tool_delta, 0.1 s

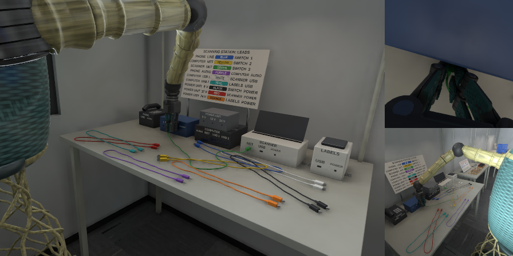R -97 361 1265, -1 100 1, 80 1 -61, 13. Base. Camera 1188, 1 27 96, 100 -4 0

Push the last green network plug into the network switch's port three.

R500501500500500500487 B500500500
